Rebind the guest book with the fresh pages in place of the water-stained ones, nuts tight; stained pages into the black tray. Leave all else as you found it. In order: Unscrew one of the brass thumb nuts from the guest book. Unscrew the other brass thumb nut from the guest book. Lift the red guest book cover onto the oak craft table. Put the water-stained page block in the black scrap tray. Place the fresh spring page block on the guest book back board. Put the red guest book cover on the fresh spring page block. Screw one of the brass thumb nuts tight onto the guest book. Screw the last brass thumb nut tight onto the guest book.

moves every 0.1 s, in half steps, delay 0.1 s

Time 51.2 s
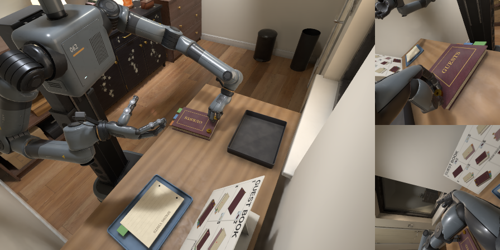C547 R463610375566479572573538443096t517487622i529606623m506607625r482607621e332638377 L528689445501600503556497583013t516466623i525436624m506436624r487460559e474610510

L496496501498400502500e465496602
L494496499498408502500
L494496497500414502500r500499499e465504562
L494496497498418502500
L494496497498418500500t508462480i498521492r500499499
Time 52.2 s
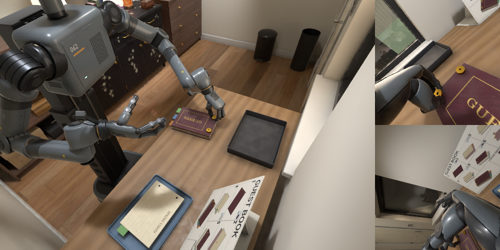C547 R463610375566479572573538443096t517487622i529606623m506607625r482607621e332638376 L526689445497600501415497553013t516467623i525437624m506437624r486458556e455625529

L502496498502388500500
L502496498502386502500e493540398
L502496498502386502500
L502496498502388502500t507466483i498519492m500517492
L500496498502388502500
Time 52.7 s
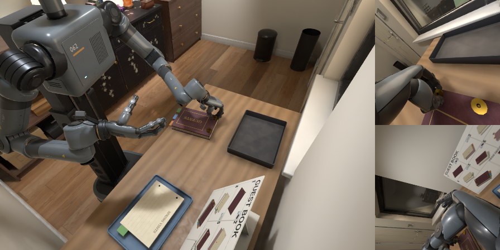C547 R463610375567479572573538443096t517487622i529606623m506607625r482607621e332638377 L527689445497600498411497455013t516467623i525437624m506437624r486457557e449639506

L500498498502388502500e519482382
L500498500502388502500t506467485i499518493m500516493
L500498500502418502500t502483494i499509497m500508497
L498498500504462501500t499500500i500500501m500500501
Lt500501500i500499500m500499500
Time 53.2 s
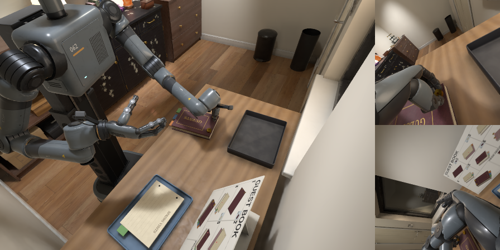C547 R463610375567479572573538443096t517487622i529606623m506607625r482607621e332638377 L527689445500600497485497401014t517467623i525437624m506437624r486457557e453634478

L498496500500500500500t500501500i500499500m500498500
L498498500498530500500t500501499i500498499m500498499
L498498500500574500500t500502499i500497499m500497499
L496498499500602498500t500509500i501493500m500493500r500502504e481532606
L496498501500610498500t500509500m500492500r500501505
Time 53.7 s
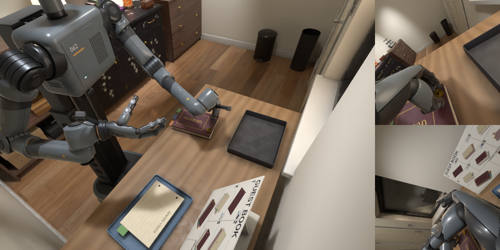C547 R463610375566479572573538443096t517487622i529606623m506607625r482607621e332638377 L527688444499600498464498407020t516470623i525433624m506433624r486457557e452637483

L495500503498610498500t500506501i500496501m500495501r500501505
L496500501498610498500i500501500m500500501r500501505e493490618
L496500499498610498500m500502500r500501505
L498498500498610500500m500502500r500501504
L500498502498612500500e515448593
